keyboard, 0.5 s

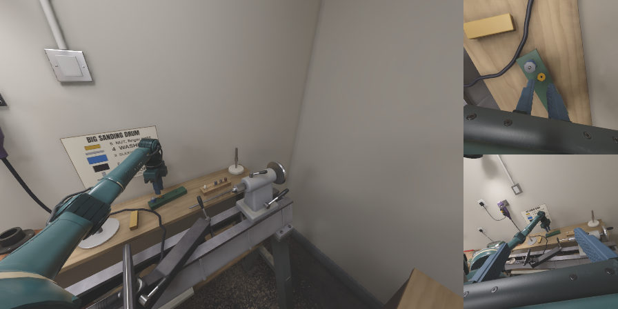R 246 -31 125, -74 21 64, 67 18 72, 110. L -324 440 554, -2 100 -1, -6 1 100, 22. Base. Head 18 26. Camera 512, 0 43 90, 100 0 0

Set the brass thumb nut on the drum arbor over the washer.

L> d1 f8 s1
